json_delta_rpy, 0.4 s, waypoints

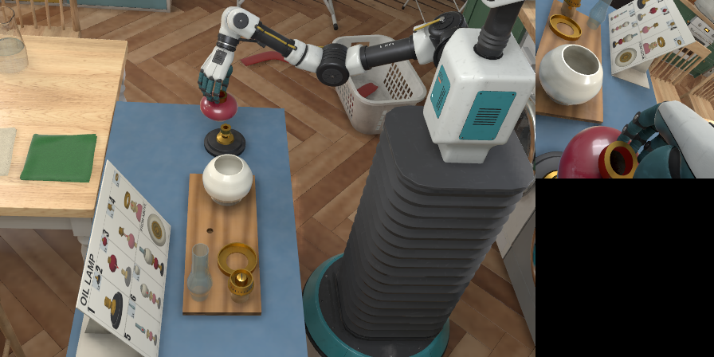R 615 -267 975, 0 0 -100, 47 88 0, 36, tips 15 22 125, 21 73 126, 4 72 125, -12 66 122, -28 69 109. Base. Camera 645 1137 2121, -10 -68 -73, -99 5 9

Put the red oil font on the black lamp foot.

{"arm": {"position": {"x": -15.8, "y": -5.4, "z": -23.2}, "rotation": {"roll": -0.1, "pitch": 0.2, "yaw": 0.0}, "grip": 0.22, "thumb": {"thumb_x": 2.2, "thumb_y": 21.2, "thumb_z": -5.1}, "index": {"index_x": -0.8, "index_y": -15.7, "index_z": -3.8}, "middle": {"middle_x": 0.9, "middle_y": -6.2, "middle_z": -1.4}, "ring": {"ring_x": 0.0, "ring_y": -0.1, "ring_z": 0.0}, "little": {"little_x": 0.1, "little_y": -0.1, "little_z": 0.0}}, "base": {"forward": -0.1, "left": 0.1, "turn_left": 0.0}}
